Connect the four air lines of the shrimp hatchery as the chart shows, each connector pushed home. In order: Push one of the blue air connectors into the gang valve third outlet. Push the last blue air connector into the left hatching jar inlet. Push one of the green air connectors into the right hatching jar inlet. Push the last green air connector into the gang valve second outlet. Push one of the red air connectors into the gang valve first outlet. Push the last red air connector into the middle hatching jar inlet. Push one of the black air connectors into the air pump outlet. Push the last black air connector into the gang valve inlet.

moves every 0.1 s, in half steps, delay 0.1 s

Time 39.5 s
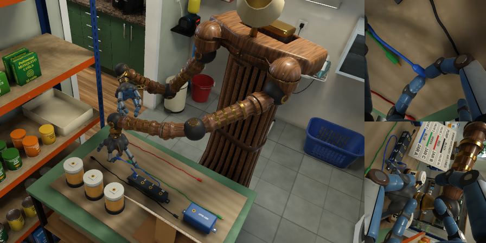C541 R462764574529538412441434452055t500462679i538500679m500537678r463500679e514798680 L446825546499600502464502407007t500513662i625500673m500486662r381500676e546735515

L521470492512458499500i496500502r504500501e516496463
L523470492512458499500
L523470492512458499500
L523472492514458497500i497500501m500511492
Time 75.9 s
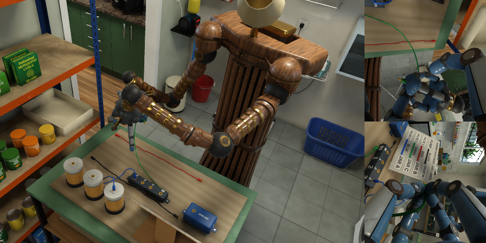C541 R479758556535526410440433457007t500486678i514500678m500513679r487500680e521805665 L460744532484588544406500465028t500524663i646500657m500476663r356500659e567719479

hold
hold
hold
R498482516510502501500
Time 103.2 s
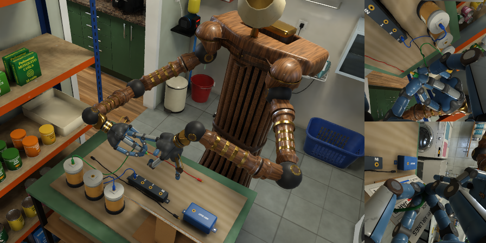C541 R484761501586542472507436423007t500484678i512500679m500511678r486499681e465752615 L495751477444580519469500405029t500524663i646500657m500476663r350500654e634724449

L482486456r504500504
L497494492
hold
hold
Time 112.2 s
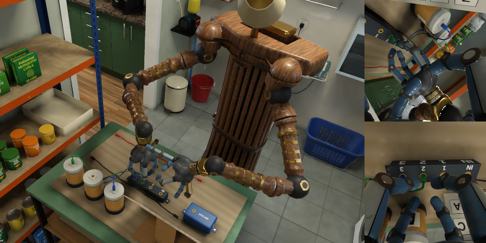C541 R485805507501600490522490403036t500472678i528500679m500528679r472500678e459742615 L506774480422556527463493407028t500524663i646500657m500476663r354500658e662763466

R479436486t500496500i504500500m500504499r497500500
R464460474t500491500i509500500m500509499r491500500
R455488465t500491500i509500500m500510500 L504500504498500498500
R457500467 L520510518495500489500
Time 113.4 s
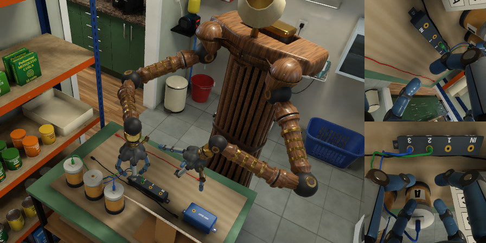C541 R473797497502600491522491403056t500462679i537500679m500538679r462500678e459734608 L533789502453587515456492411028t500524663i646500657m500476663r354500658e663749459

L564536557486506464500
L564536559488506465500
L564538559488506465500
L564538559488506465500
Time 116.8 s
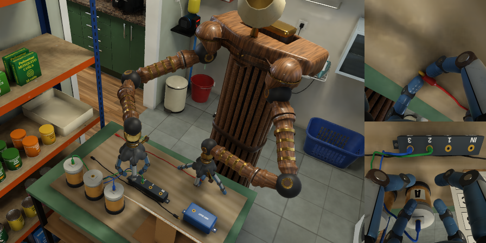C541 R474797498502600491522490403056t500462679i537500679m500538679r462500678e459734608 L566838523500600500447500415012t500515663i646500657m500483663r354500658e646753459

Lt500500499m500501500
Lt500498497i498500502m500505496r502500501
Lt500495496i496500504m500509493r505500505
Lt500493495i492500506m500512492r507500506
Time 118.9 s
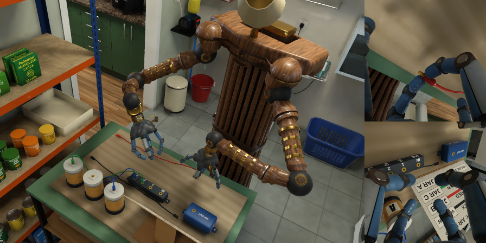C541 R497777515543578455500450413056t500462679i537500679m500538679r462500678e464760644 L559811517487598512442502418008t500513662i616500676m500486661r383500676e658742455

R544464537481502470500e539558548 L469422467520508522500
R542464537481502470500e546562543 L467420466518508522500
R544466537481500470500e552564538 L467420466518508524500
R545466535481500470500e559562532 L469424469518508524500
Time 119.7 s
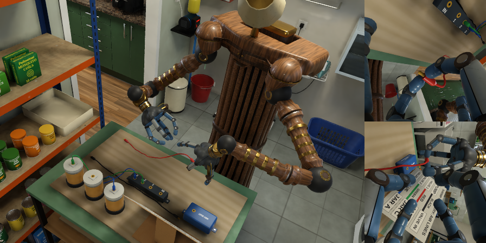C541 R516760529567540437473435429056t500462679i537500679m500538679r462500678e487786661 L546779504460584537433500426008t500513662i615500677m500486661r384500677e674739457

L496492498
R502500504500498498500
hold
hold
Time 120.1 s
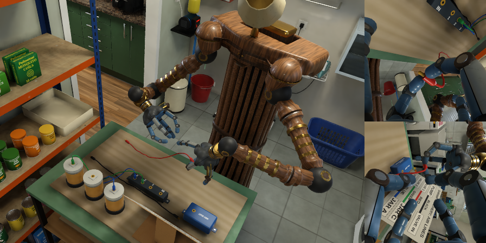C541 R516760530568538437471435430056t500462679i537500679m500538679r462500678e488787661 L545778503459583538432500426008t500513662i615500677m500486661r384500677e675740458

hold
hold
L500498502
hold
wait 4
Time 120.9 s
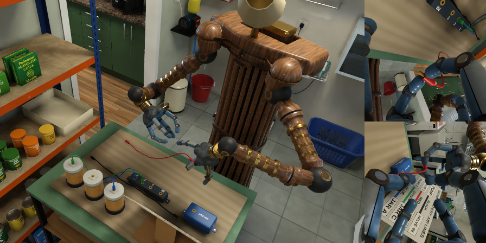C541 R516760530568538437472435430056t500462679i537500679m500538679r462500678e488787661 L545778503459583538432500426008t500513662i615500677m500486661r384500677e675740458

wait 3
R518512484498500498500
R538528466496498496500t500503500i498500500m500497500r502500500
R556534450t500505500i496500500m500495500r504500500
R567534441t500507500i493500500m500493500r507500500e514516459
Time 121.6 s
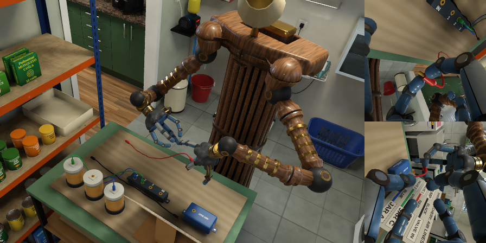C541 R523765523570535438471434430051t500465679i536500679m500536679r464500678e492791656 L545778503459583538432500426008t500513662i615500677m500486661r384500677e675740458

R568532443i495500500r509500500e512512461
R562530448t500505500i495500500m500495500r504500500e514512461
R553524457t500504500i495500500m500495500r504500500e512510465
R542518466t500506497i491500496m500491496r508500496e509508471
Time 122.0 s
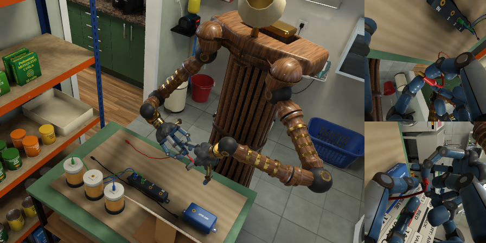C541 R537772510570535438471435430038t500472679i529500679m500529679r471500679e495793647 L545778503459583538432500426008t500513662i615500677m500486661r384500677e675740458

R529514477t500501500i498500500m500498500r502500500e506506481
R518508486t500505498i493500497m500493497r507500497
R508502497t500512495i484500492m500483492r516500492
Rt500501500i499500500m500498500r501500500
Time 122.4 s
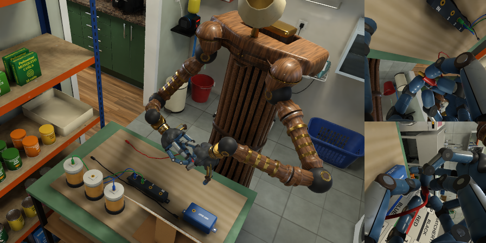C541 R542774506570535438471434430020t500480676i519500675m500519675r481500674e496794644 L545778503459583538432500426008t500513662i615500677m500486661r384500677e675740458

R500498504t500494503i508500504m500508504r492500504
Rt500495504m500510505r491500506
Rt500501502r499500503
R500500502t500504501
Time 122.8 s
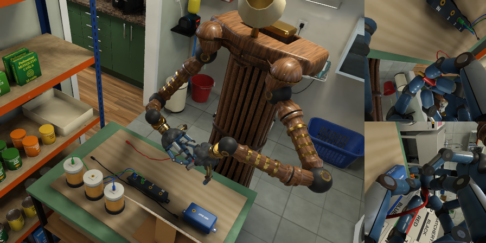C541 R542774506570535438471434430029t500477679i526500678m500525678r475500679e496794645 L545778503459583538432500426008t500513662i615500677m501486661r384500677e675740458

Rt500505500r505500500
R502498502t500506500r505500500
Rt500506500r505500500
Rt500506500r506500500
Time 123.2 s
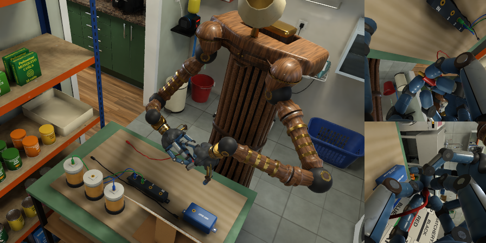C541 R542774506570535438471434430022t500483679i527500678m500525679r481500679e496794644 L545778503459583538432500426008t500513662i615500677m501486661r384500677e675740458

Rt500506500r506500500
Rt500501499r507500499
Rr508500499
Rt500499499r508500498
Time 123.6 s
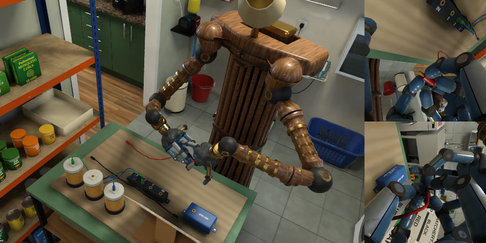C541 R542774506570535438471434430020t500486679i527500678m500525679r485499681e496794644 L545778503459583538433500426008t500513661i615500677m500486661r384500677e675740458

Rr508501498
Rt500505497i494500497m500493497r511501494
Rt500515491i479500489m500479489r525502483
Rt500524484i468500480m500468479r536502471
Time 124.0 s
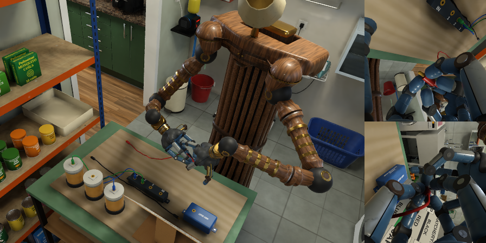C541 R542774506569536438471435430010t500488677i519500675m500518675r489499679e496794644 L545778503459583538433500426008t500513661i615500677m500486661r384500677e675740458

Rt500523484i472500482m500472481r538501469
Ri475501483m502474482
hold
hold
hold
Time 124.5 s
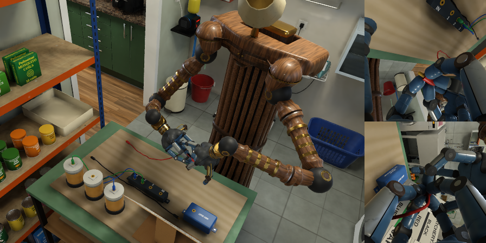C541 R542774506569536438471435430006t500490676i517499674m498516674r490500679e496794644 L545778503459583538432500426007t500513660i615500677m500486661r384500677e675740458

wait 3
Ri476502484m503475483
hold
hold
Lt500497499m500506496
Lt500499500m500501500
L500504504t500501500m500499500
Rt500522484i477502485m504475483r538500469 Lt500502500m500499500
Lt500503500m500499499
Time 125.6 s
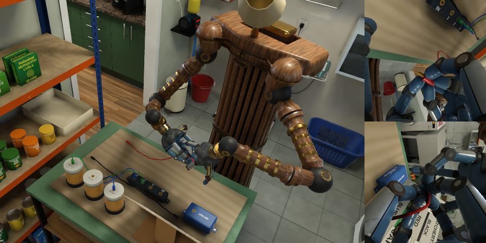C541 R542774506570536438471435430006t500490676i517499674m498516674r490500679e496794644 L545778503459583538432500426010t500513660i615500677m500484662r384500677e675740458

Lt500504501m500498499
Lt500510503i513500494m500493500r487500494
Lt500512505i517500491m500492501r480500489
Lt500510505i517500490m500495502r481500489
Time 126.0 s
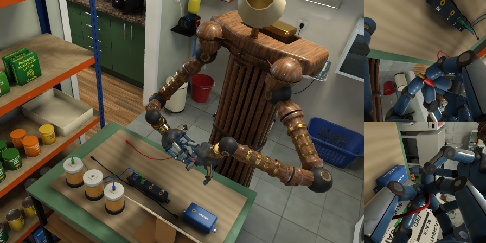C541 R542774506570535438471434430006t500490676i517499674m499516674r491501678e496794644 L545778503459583538432500426021t500520660i623500674m500479661r377500674e675740458

Lt500502501i514500490r486500491
Li513500490r486500490
Rt499522484i477503485m504475483r537498468 Lt500498500i510500492r483500487
L500496504t500499500r482500485
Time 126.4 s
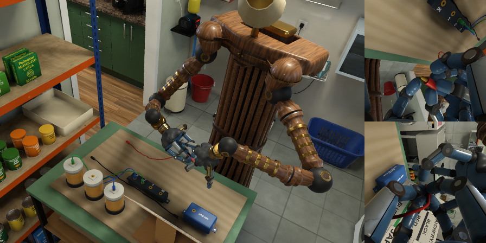C541 R542774506570535437471434430006t500490676i517499674m499516674r491501678e496794644 L546779503459583537432500426029t500525663i641500662m500476663r371500671e675740458

L500494504i503500497r479500483
L504492500r479500482
L513486493r478500481
L521470476r479500481
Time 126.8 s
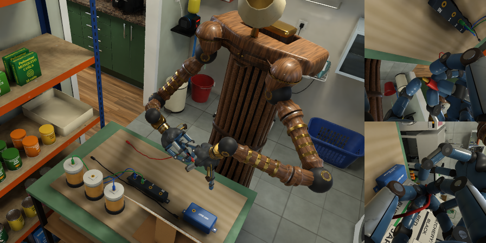C541 R542773507569536438471434430006t500491676i517500674m499516674r491501678e495794644 L547779502460584537432500426029t500524663i645500658m500476663r365500667e676739458

L523446454
Rt499522484i477503486m505476484r538498468 L509438435r484500482
L480446420r501500500e482462482
L452458417r507500507e452464475
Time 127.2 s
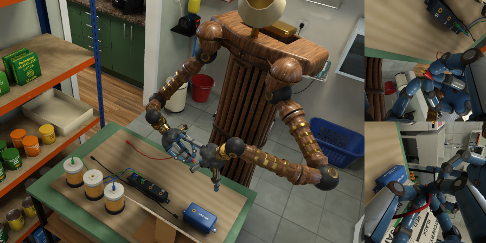C541 R542774506570535438471434430006t500491676i517500674m499516674r491501678e496794644 L549768490459583537433500426029t500524663i645500658m500476663r345500648e678732457

Rt500521485r538497468 L431468424r506500506e430472473
L441480448e442480480
Ri477504485 L474490479
L498494500r497500497
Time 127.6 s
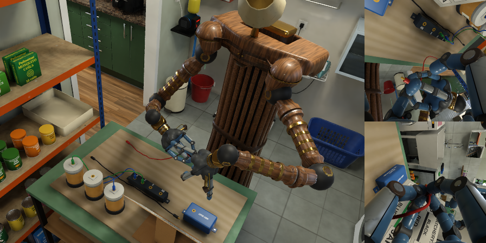C541 R542774506570535438471434430006t500491676i518500674m499516674r491501678e496794644 L537762475460583539432501427029t500524663i645500658m500476663r356500659e668728452

hold
hold
hold
hold
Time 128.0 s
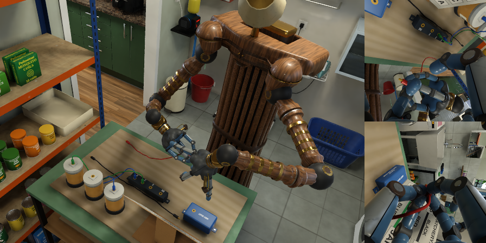C541 R542774506570535438471434430006t500491676i518500674m499516674r491501678e496794644 L538762475459583538432500426029t500524663i646500658m500476663r356500659e668728452

Rm505475483 L498500504
L498498504
hold
Rr538496467
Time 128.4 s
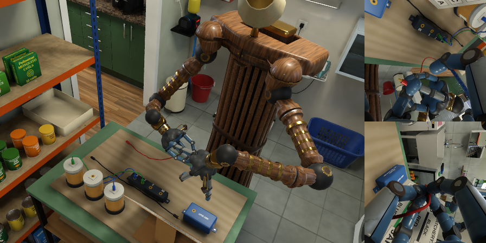C541 R542774506570535438471434430006t500491676i518500674m499516674r491501678e496794645 L537762475459583538432500426029t500524663i646500658m500476663r356500659e668728452

hold
R498500502500500502500 L500500502
R484506500505500509500i477505485 L492512501504500504500
R470510501512498517500m506476483 L484526500505502509500
R458514498516498524500m506476484 L476538498507502511500
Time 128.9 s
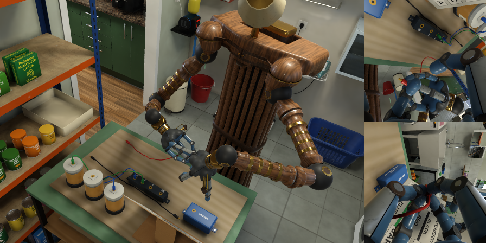C541 R540775506568540439474435428006t500491676i518500674m499516674r491500678e490790643 L536764475457581539432500426029t500524663i646500658m500476663r356500659e667732453

R454516495517498526500 L472544497511502511500e487550513
R452518497519496526500 L470550495511504513500
R452518497521496528500 L470550495510504515500
R452516495521496528500i474503482m505473480r536499471 L472548497510502515500
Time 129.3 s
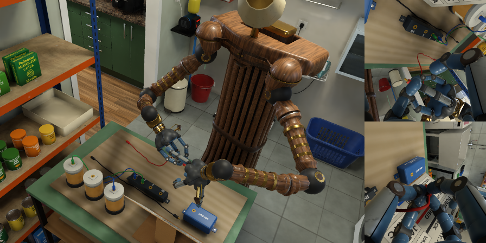C541 R529780505559561448489442419006t500491676i518500674m499516674r491501678e476776636 L529775473451574547430499429029t500524663i646500658m500476663r356500659e665745457

R452516495519496528500e448428460 L474542497509500513500
R454518497519496528500i475504484m505474482e454430461 L478534498507500511500
R452518497519496526500i476504485e460432456 L484526498505500509500
R452518495521496526500 L492514501
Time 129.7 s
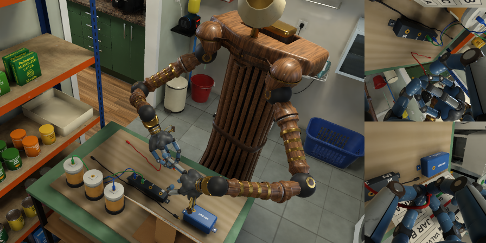C541 R518785503546580460503454411006t500491676i517500674m499516674r491501678e466761627 L524783472445565553429498429029t500524663i646500658m500476663r356500659e662755461

R454518495521496528500m506475483
R454518495521496528500r536498470 L500498502
R454518495521496526500
R454522495521494526500m505474482
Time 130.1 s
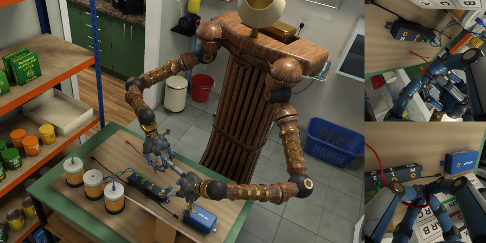C541 R506790502529593476514471405006t500491676i518500674m499516674r491501678e462748616 L523785472444564553429497429029t500524663i646500658m500476663r356500659e662755462

R458528496521494526500
R464538496516496522500m506475483
R470548499510498515500e505488474
R482550502m505474482e507504489
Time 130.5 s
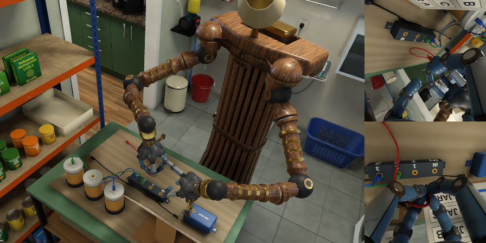C541 R497799501514599490521487403006t500491676i518500674m499516674r491501678e462742608 L523785472444564553429497429029t500524663i646500658m500476663r356500659e662755462

R492546503r537498469e508516497
R498528504i477505485m506475483 L502498504
Ri476504484m505474482
Ri476504485
